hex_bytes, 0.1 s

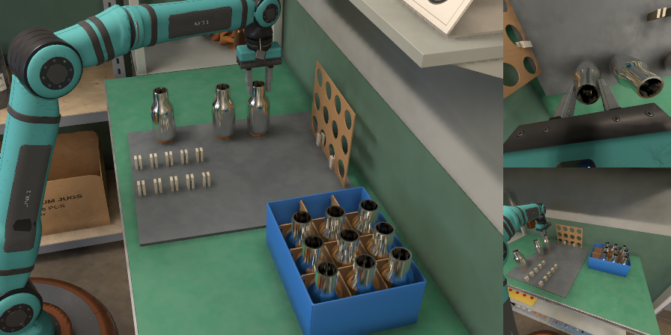R 20 783 1436, 0 100 0, -97 0 -26, 40. Base. Camera 937, 0 59 81, 100 0 0

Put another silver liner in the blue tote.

7F47FC734800800800B96800800800
